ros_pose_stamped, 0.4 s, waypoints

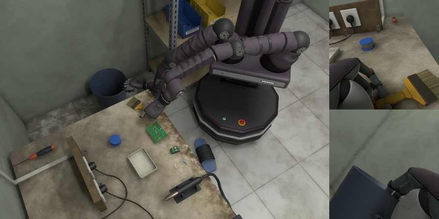R 157 -801 252, 11 -75 -65, 4 -65 76, 5, tips 15 30 138, 21 53 140, 4 47 140, -12 48 136, -27 66 121. L 541 -499 659, -19 -40 -90, -90 43 0, 4, tips 16 -27 122, 17 -55 124, 7 -38 65, -10 -36 57, -23 -36 52. Camera 1314 -189 1965, -52 -14 -84, -26 97 0
right_pose: {position: {x: 0.1570, y: -0.8009, z: 0.2525}, orientation: {x: 0.908, y: 0.043, z: 0.041, w: 0.414}}
right_gripper: {position: 0.0047}
right_thumb: {thumb_x: 0.0154, thumb_y: 0.0303, thumb_z: 0.1384}
right_index: {index_x: 0.0210, index_y: 0.0531, index_z: 0.1399}
right_middle: {middle_x: 0.0037, middle_y: 0.0468, middle_z: 0.1399}
right_ring: {ring_x: -0.0120, ring_y: 0.0480, ring_z: 0.1356}
right_little: {little_x: -0.0275, little_y: 0.0661, little_z: 0.1206}
left_pose: {position: {x: 0.5412, y: -0.4990, z: 0.6588}, orientation: {x: 0.520, y: -0.824, z: 0.122, w: 0.192}}
left_gripper: {position: 0.0042}
left_thumb: {thumb_x: 0.0164, thumb_y: -0.0270, thumb_z: 0.1221}
left_index: {index_x: 0.0171, index_y: -0.0547, index_z: 0.1237}
left_middle: {middle_x: 0.0069, middle_y: -0.0377, middle_z: 0.0651}
left_ring: {ring_x: -0.0096, ring_y: -0.0363, ring_z: 0.0570}
left_little: {little_x: -0.0233, little_y: -0.0360, little_z: 0.0521}

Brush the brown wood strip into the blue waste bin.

right_pose: {position: {x: 0.1565, y: -0.8005, z: 0.2501}, orientation: {x: 0.908, y: 0.045, z: 0.037, w: 0.414}}
right_gripper: {position: 0.0238}
right_thumb: {thumb_x: 0.0155, thumb_y: 0.0185, thumb_z: 0.1395}
right_index: {index_x: 0.0212, index_y: 0.0644, index_z: 0.1402}
right_middle: {middle_x: 0.0037, middle_y: 0.0606, middle_z: 0.1403}
right_ring: {ring_x: -0.0121, ring_y: 0.0600, ring_z: 0.1360}
right_little: {little_x: -0.0275, little_y: 0.0759, little_z: 0.1207}
left_pose: {position: {x: 0.5410, y: -0.4993, z: 0.6590}, orientation: {x: 0.520, y: -0.824, z: 0.122, w: 0.192}}
left_gripper: {position: 0.0175}
left_thumb: {thumb_x: 0.0153, thumb_y: -0.0163, thumb_z: 0.1224}
left_index: {index_x: 0.0159, index_y: -0.0670, index_z: 0.1233}
left_middle: {middle_x: 0.0069, middle_y: -0.0367, middle_z: 0.0691}
left_ring: {ring_x: -0.0096, ring_y: -0.0343, ring_z: 0.0600}
left_little: {little_x: -0.0233, little_y: -0.0350, little_z: 0.0541}
